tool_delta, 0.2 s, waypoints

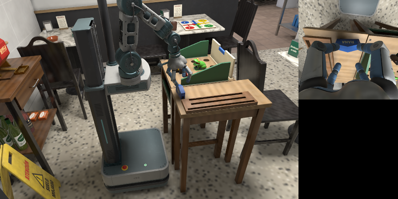R 144 650 1102, 19 98 4, 53 -14 84, 74, tips 0 -47 157, 46 0 157, 0 47 157, -46 0 157. Base. Camera 761, -4 58 81, 100 6 0

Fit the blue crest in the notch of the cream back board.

R500499502500500500501t500500500i500500500m500501500r500500500 B500500500
